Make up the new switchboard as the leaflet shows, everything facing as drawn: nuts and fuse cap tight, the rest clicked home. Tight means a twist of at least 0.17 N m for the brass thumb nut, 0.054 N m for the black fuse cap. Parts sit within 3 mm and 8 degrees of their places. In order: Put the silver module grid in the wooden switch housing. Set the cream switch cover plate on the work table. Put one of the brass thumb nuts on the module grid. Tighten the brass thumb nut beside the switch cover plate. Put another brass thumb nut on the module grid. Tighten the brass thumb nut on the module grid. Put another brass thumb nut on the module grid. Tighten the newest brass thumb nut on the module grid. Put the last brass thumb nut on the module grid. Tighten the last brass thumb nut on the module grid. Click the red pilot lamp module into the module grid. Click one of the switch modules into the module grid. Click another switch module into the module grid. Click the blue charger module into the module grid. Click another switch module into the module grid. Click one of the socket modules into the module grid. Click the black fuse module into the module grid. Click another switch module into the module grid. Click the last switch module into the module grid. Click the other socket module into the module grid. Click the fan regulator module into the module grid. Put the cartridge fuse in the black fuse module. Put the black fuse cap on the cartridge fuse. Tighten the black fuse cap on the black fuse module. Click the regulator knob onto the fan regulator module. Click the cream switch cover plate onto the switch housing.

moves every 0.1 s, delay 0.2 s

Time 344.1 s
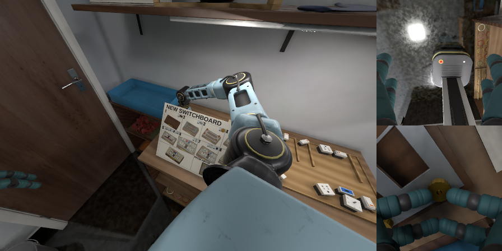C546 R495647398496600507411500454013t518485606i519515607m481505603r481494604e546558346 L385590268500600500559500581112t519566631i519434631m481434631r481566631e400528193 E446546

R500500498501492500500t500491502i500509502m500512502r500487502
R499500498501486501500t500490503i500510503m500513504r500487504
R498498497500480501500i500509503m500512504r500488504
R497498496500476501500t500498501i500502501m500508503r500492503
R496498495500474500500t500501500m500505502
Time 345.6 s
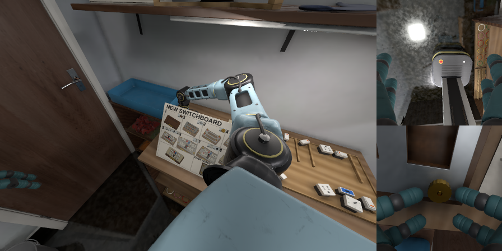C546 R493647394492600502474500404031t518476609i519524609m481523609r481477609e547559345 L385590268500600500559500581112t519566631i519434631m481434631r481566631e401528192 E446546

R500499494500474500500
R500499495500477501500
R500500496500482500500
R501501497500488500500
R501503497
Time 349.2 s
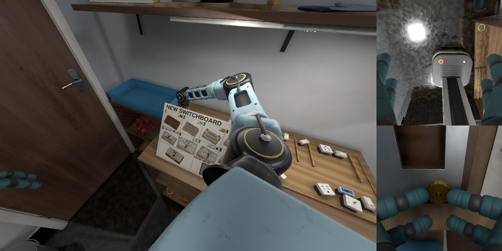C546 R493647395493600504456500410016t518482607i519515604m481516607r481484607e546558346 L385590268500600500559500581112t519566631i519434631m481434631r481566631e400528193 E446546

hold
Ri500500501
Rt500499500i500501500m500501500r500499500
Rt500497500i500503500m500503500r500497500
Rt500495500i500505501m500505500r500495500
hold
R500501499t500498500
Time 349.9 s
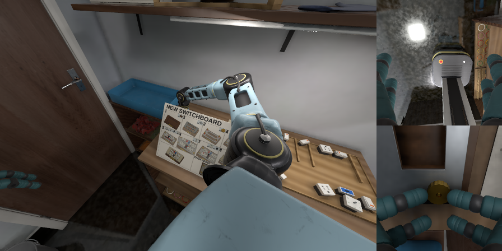C546 R493648395493600503455500411019t518481607i519516603m481517607r481483607e547558345 L385590268500600500559500581112t519566631i519434631m481434631r481566631e401528193 E446546

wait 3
R501499499i500499500m500499500r500501500
R501497499t500501500
R501497499500499500500
R500496499500496500500
R499497497500490500500t500499501i500502502m500502501r500498501
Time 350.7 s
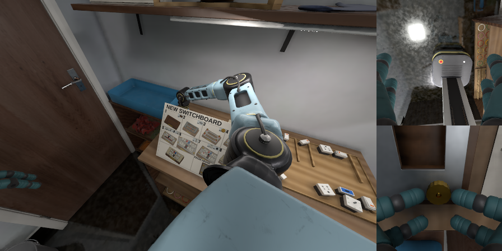C546 R493648395493600504455500411025t518478607i519519605m481520607r481479607e547558345 L385590268500600500559500581112t519566631i519434631m481434631r481566631e401528193 E446546

R499497496500484500500i500503503m500503501r500497501
R499498495500479500500t500498501i500503503
R499499495500476500500i500503503m500502501r500498501
R499499494500474500500t500499501
R500499494500474500500m500501501
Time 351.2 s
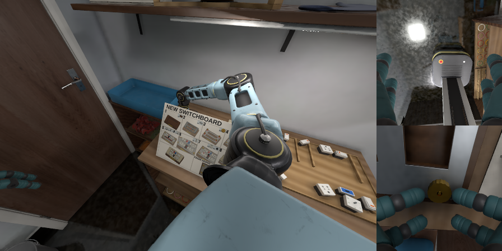C546 R493647394492600502468500405027t518478608i519521607m481522608r481478608e547558345 L385590268500600500559500581112t519566631i519434631m481434631r481566631e401528192 E446546

R500499494500474500500
R500499495500476500500
R500500496500480500500
R500500496500486500500
R500502497500492500500
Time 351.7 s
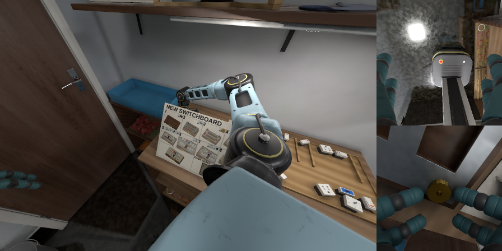C546 R493647393492600499503500400030t518477609i519523609m481523609r481477609e547559345 L385590268500600500559500581112t519566631i519434631m481434631r481566631e401528192 E446546

R500503498
hold
hold
Ri500501501
hold
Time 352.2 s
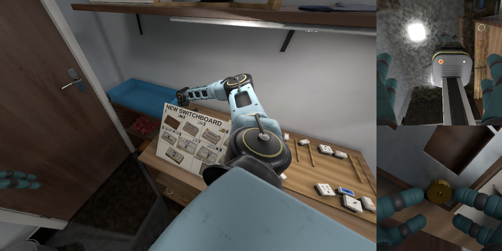C546 R492648392492600499516500401029t518477609i519523609m481523609r481477609e547559345 L385590268500600500559500581112t519566631i519434631m481434631r481566631e400528193 E446546

hold
R501502498500500501500t500511501i500489501m500488500r500511501
hold
R501502499t500509501i500491501m500491500r500509500
Rt500502497i500494496m500496496r500505496
Rt500507492i500487489m500492491r500509491
Rt500510489i500483484m500488487r500512487
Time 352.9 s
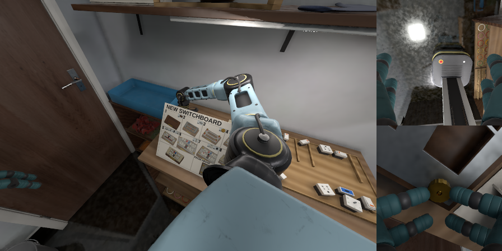C546 R492647393492600499517500401019t518483611i519518610m481513609r481486610e547559345 L385590268500600500559500581112t519566631i519434631m481434631r481566631e401528193 E446546

Ri500484487m500490490r500510490
Rt500513492i500482487m500492495r500508495
R501501499500502500500i500482488m500494499r500505499
R501501500500505500500
R501502501500510500500t500510494i500483490m500495498
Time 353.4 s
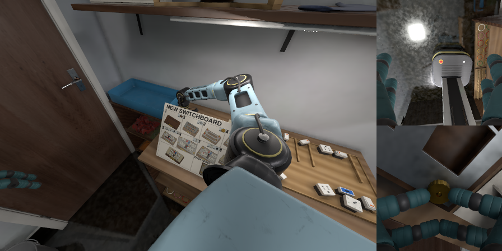C546 R492648392492600499517500401017t518484607i519516607m481506600r481494600e547559345 L385590268500600500559500581112t519566631i519434631m481434631r481566631e401528193 E446546

R501503502500515500500t500508496i500487493m500498498r500503498
R501503502500520501500t500507498i500490496m500501500r500501500
R501504503500524501500t500505499i500493498m500503502r500498502
R501504503500526501500
R503505504500527500500
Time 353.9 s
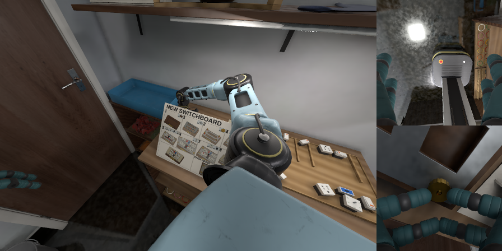C546 R492647393492600500502500400014t518485607i519515606m481506603r481494604e547559346 L385590268500600500559500581112t519566631i519434631m481434631r481566631e400528193 E446546

R503505503500526500500t500506498i500492498m500499500r500501500e496498501
R504505503500524500500
R505505502500521501500t500504500i500496501m500502502r500497502
R505505501500518501500
R504506501500514501500t500504499i500496500m500501501r500498501
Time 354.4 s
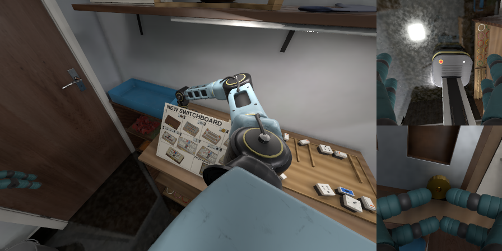C546 R492647395493600503472500404013t518485607i519514606m481508605r481493605e546559346 L385590268500600500559500581112t519566631i519434631m481434631r481566631e401528193 E446546

R504506500t500505498i500494498m500499499r500501499
Ri500493497m500498498r500503498
Rt500506498i500492497m500497498
hold
hold
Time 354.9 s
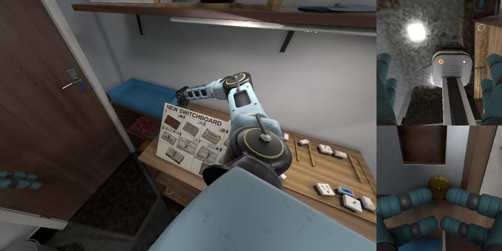C546 R493647396493600504457500410013t518485607i519514607m481508605r481491606e546558346 L385590268500600500559500581112t519566631i519434631m481434631r481566631e401528193 E446546

Rt500503499i500495499
Rt500500499i500500499m500501500r500499500
Rt500498500i500502500m500503500r500498500
Rt500496500i500505500m500505500r500495500
Rt500490502i500510503m500513502r500487502
Rt500488503i500512504m500513503r500487503
R501501499500501501500t500490503i500512505m500512504r500489503
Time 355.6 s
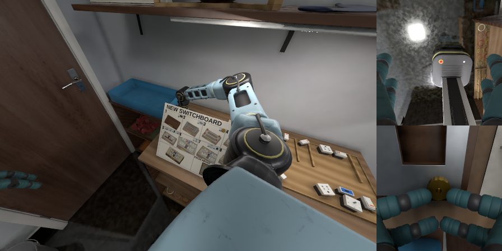C546 R493647396493600504456500410015t518484607i519515605m481509605r481491605e546558346 L385590268500600500559500581112t519566631i519434631m481434631r481566631e401528193 E446546

Rt500492503
Ri500508504m500504502r500496502
Rt500494502
Rt501494502
Ri500507503m500501500
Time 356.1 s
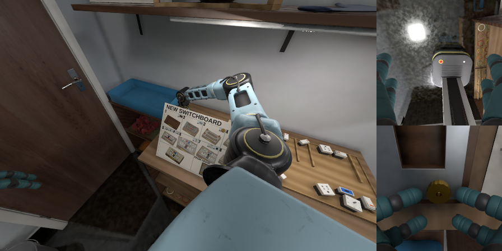C546 R493648395493600503455500410033t518475609i519525609m481523609r481477609e546558346 L385590268500600500559500581112t519566631i519434631m481434631r481566631e401528193 E446546

hold
Rt500494502i500507503
Ri500500499
Ri500497498
R501501500t500505501i500492497m500494500r500505500
R501492500t500511500i500490498m500490500
R502480499i500495500m500495500r500505500
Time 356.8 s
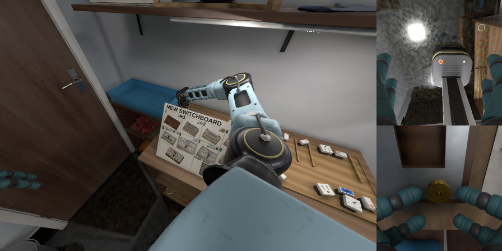C546 R493648395493600504455500410035t519475609i519526610m481524609r481476609e546558346 L385590268500600500559500581112t519566631i519434631m481434631r481566631e400528193 E446546

R511466499t500505500i500501500m500495500r500505500
R524458496t500498500i500505501m500497500r500505500
R546465493500501499500t500501500i500498499m500499500r500501500
R566478491t500504498i500491496m500496498r500503498
R580490490499501498500t500503500i500499498m500498500r500502500
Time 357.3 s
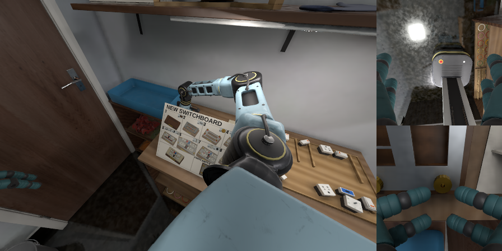C546 R497638395492600504455500411025t519483609i519524611m481516609r481484609e552556343 L385590268500600500559500581112t519566631i519434631m481434631r481566631e401528192 E446546

R587495489498501498500i500494499
R589497489i500496501m500500501e551511463
R589497488498500498500i500496500e547512460
R589497488499500498500t500502499i500499499m500498499r500502499e540512462
R589498488498500497500t499500500i500498500m500500501r500501500e534509462
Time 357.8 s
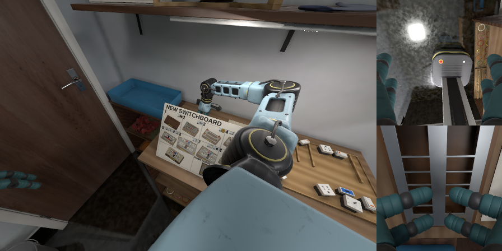C546 R528634392494600503454500411014t519486609i519517609m481514609r481486609e574558332 L385590268500600500559500581112t519566631i519434631m481434631r481566631e400528192 E446546

R589498488m500500501e529506464
R589498489499501497500t500499500m500501500e524504467
R589498488e520502471
R589497489499501498500e516500473
R590497488499501498500e512501479
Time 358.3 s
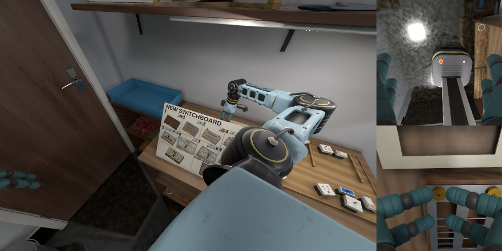C546 R562633388496600502454500411012t518486609i519514609m481514609r481487609e588561317 L385590268500600500559500581112t519566631i519434631m481434631r481566631e400528193 E446546

R590497488499501498500e508502486
R589497488499501497500e505501491
R587498489e501501499
R580500489e498502504
R568504491500500498500e494504510
